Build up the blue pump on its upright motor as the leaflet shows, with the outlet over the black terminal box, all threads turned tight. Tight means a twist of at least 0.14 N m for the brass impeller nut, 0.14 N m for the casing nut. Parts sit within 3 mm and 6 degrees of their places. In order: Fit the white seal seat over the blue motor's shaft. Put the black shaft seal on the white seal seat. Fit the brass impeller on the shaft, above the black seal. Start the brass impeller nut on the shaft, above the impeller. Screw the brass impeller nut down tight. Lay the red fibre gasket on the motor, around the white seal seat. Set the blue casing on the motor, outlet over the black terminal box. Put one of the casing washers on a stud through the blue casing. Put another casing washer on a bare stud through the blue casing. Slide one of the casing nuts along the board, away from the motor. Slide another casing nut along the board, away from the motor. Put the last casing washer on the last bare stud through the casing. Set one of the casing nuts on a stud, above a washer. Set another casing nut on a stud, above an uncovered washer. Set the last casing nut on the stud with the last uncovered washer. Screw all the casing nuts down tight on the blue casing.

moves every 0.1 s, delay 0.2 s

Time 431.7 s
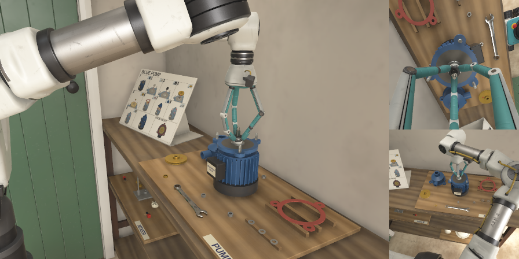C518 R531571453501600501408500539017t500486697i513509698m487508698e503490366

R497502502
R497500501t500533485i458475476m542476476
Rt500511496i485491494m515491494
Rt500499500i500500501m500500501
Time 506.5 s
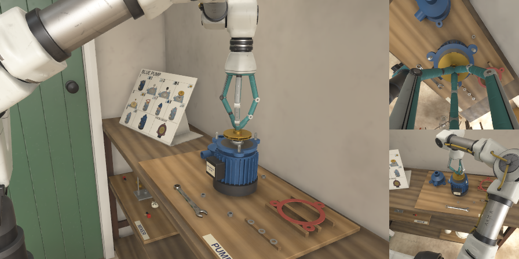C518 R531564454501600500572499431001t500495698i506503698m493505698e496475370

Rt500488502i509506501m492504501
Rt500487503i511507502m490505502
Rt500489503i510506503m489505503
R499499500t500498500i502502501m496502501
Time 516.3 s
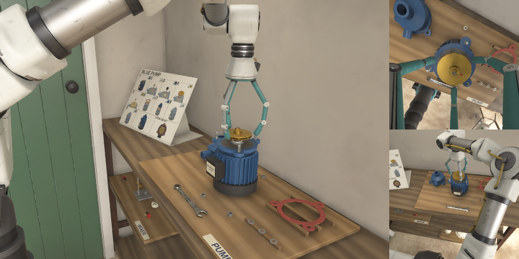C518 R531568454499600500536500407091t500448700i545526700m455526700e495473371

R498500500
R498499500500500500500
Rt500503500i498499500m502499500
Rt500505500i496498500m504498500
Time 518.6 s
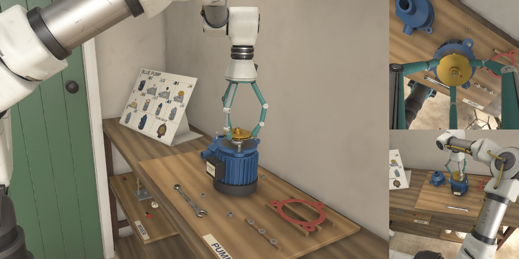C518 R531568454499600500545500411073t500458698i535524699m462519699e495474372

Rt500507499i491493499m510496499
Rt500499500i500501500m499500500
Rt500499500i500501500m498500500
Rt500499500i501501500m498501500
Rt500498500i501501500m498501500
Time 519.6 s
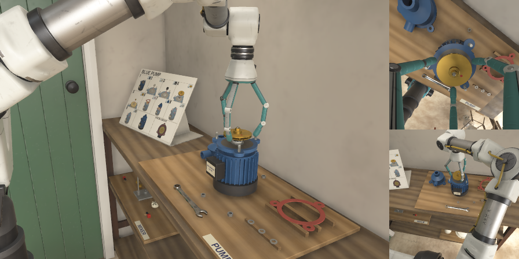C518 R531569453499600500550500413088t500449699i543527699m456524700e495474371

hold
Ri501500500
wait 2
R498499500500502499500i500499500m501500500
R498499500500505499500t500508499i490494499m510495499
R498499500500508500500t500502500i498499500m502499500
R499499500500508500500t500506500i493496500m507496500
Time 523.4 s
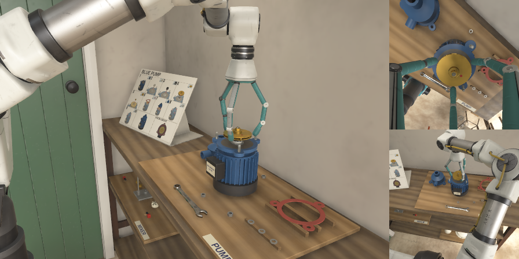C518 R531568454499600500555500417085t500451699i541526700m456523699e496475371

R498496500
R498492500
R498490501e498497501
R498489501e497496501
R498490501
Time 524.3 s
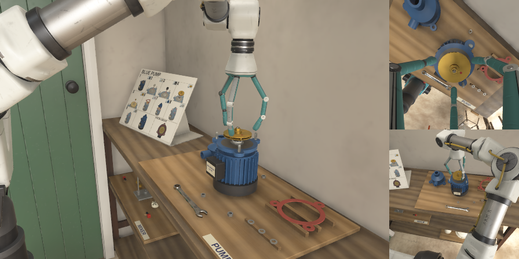C518 R531564454499600500556500417086t500450699i543525700m457524699e495473371

hold
R498499501500495499500t500506501i495497500m505498500
R498499501500491499500t500511501i490494500m510495500
R498499501500489499500t500512500i490494500m511494500
R499499500500488499500t500512500i490494500m510494500
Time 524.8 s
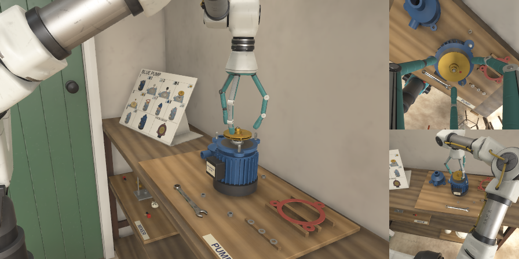C518 R531563454500600500557500418084t500452699i541524700m458524699e495473371

R498499500500488500500t500512500i490494500m510494500
R498499500500488500500t500512500i489494500m510494500
R499499501500488500500t500513500i489494500m511494500
R499499501500488500500t500506500i495497500m509495500
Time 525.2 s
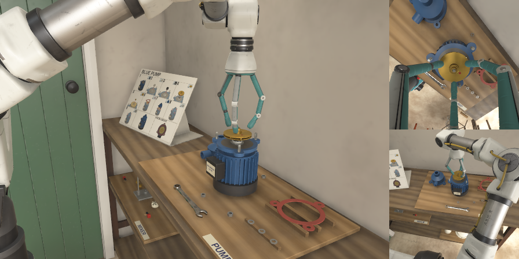C518 R531564454500600500568500427051t500469700i528516700m472516700e496474370

R499499501500488500500t500505500i495497500m505497500e502503500
R498499501500488500500t500504499i495497499m504498499
R498499501500488500500t500514495i484490494m514492494
R498500501500489500500t500500501i499499500m501500500
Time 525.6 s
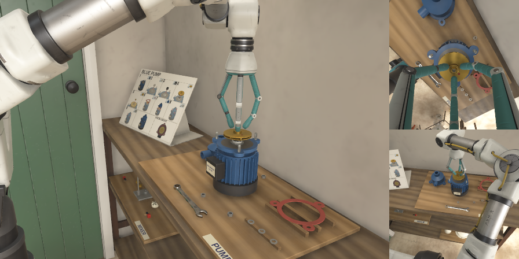C518 R531564454500600500579500438027t500481700i518511700m484509700e496476369

R499500500500493500500t500495502m496502502
R499500500m493504503
R498500500
hold
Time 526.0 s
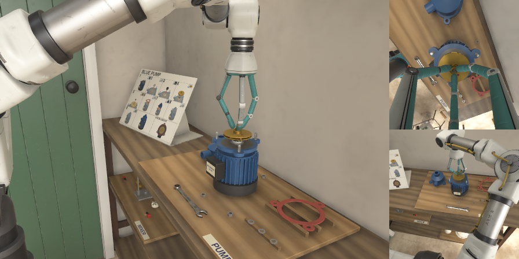C518 R531564454500600500586500449018t500484700i513507699m487508699e497476369

Rt500506500i496498500m504498500
hold
Rt500506500i496498500m504498500
Rt500506500i496498500m504497500
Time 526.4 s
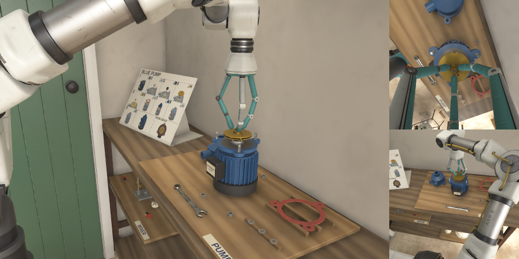C518 R531564454500600500587500450020t500484700i514508699m486508699e497477369

Rt500501500i496497500m504497500
Rt500503499i498499499m502499499
Rt500517493i480488491m519489491
Rt500532485i463479479m536479479
Rt500540478i453473468m546473469
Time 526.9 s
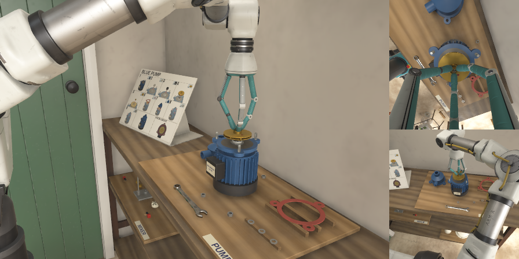C518 R531564454500600500587500450010t500489700i510506700m490506699e497477369

Rt500534482i457475471m543475472
R499501500500504500500t500535481i456475470m544475471
R499501500500511500500
R499501500500518500500
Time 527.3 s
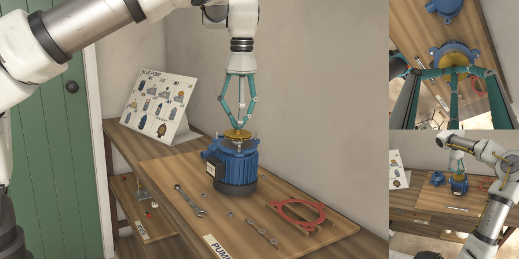C518 R531564454500600500586500450001t500495697i506504698m493504698e497476369

R499501500500521500500e498497504
R499501501500523500500
R499501501500523500500
R499501501500519500500
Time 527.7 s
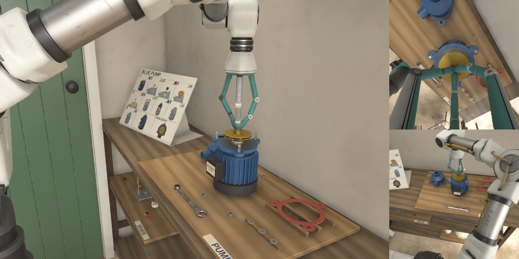C518 R531564454501600500574500433002t500495697i508503698m494505698e496475369

R500501500500512500500
Rt500531484i457478474m538474475
Rt500515493i475488488m521484489
Rt500495500i497501499m499497499
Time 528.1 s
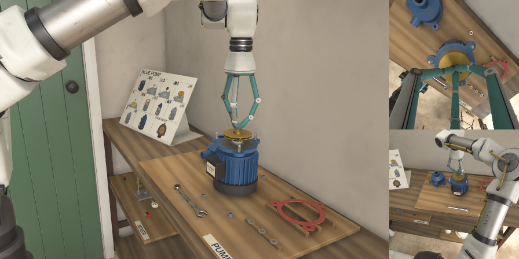C518 R530564454501600500560500420003t500495697i509502698m495507698e495474370

Rt500488502i506507501m490502502
R499501501t500487503i507509502m489503502
Rt500488503i509508502m489504502
Rt500498500i503502500m497501500
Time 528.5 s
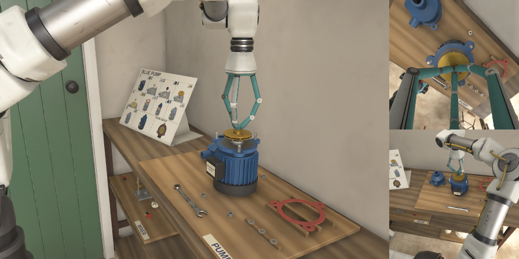C518 R531564454501600500559500419013t500486699i511506698m489507699e495474370

Rt500502500i500499500m501500500
R498498500
R498496500t500501500i499499500
R498495501
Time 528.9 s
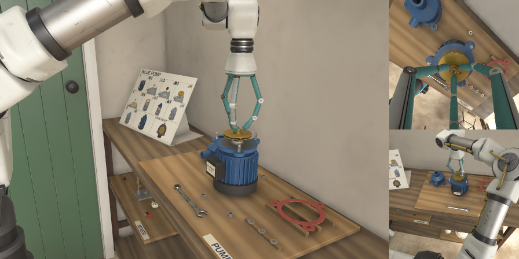C518 R531564454500600500559500419024t500482700i516509700m484509700e495474370

hold
hold
hold
R499493500
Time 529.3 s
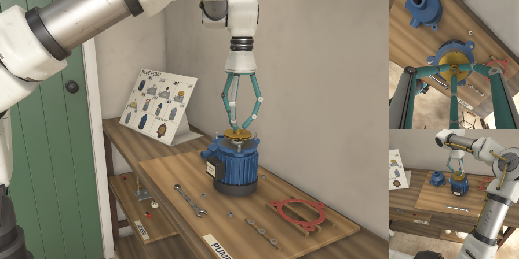C518 R531563454500600500559500419023t500482700i515509700m485509700e495473370

R499487500t500497500i502501500m498501500e498496501
R501482497500498501500t500492500i507504500m493504500e497495499
R504482493500496501500t500487500i511507500m489507500
R511489486500492500500t500485500i514508500m486508500
R518498480500488500500t500484500i515508500m485508500
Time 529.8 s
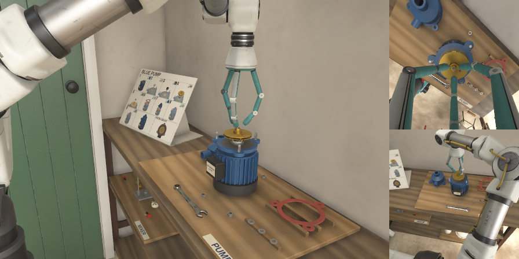C518 R531560453500600500559500419030t500478700i518510700m482510700e494472370

R522507474500482500500t500484500i515508500m485508500
R525512471500478500500t500484500i515509500m485509500
R526515469500474500500t500484500i515509500m485509500
R527516468499471499500t500484500i515509500m485509500e510519480
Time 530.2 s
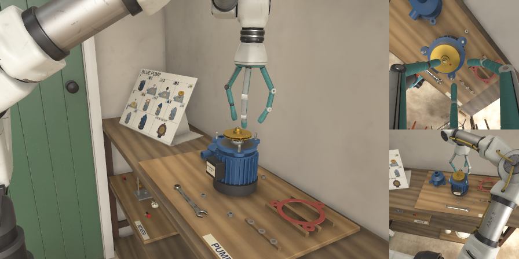C518 R537558447500600500570501429073t500457700i537521700m463521700e496474365

R527517468500469499500t500484500i514508500m486508500e509518481
R527518469500468499500t500487500i511507500m489507500
R526521470500467500500
R525524470499466500500
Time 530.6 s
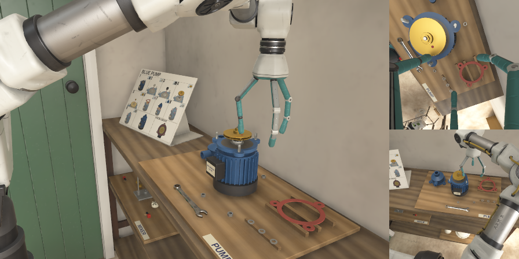C518 R547564435500600500590500457118t500435700i557533700m443533700e500481357

R524526472500467500500
R521528475500468499500
R518530478500471499500e506522490
R515532482500475499500e505520493
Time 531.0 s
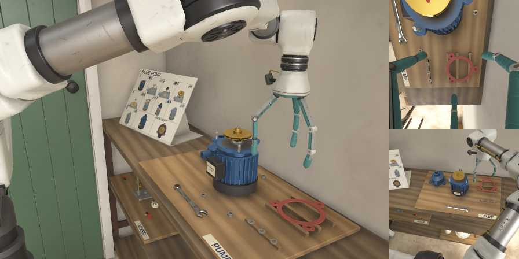C518 R557573424499600500600501498132t500427700i563537700m438537700e503489350

R511531487500479500500
R507529491500483500500
R504526494500487500500
R502523497500490499500
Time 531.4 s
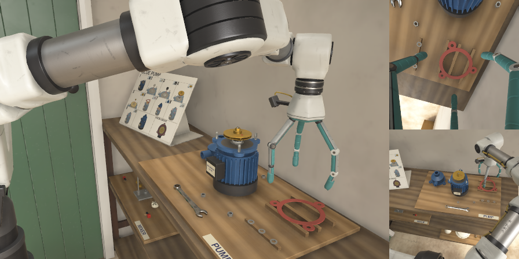C518 R563585417500600500595500531132t500427700i563537700m437537700e505496347

R500518499500494499500
R498514500500496499500
R498508500
hold
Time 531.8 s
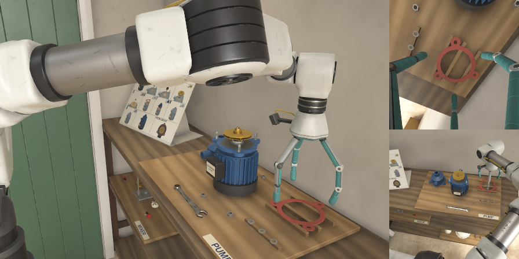C518 R565594415500600500590500544132t500427700i563537700m437537700e506502346

hold
hold
R499503500499500500500
R499508500
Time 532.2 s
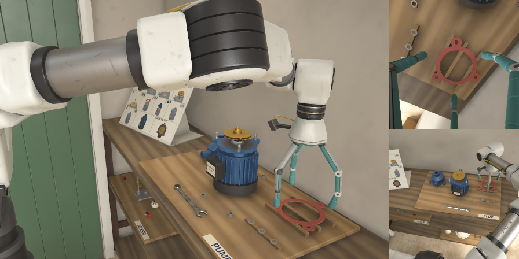C518 R565597415500600500589500545132t500427700i563537700m437537700e506503346

R499514500e502506506
R499516500
R499516500
R499515500
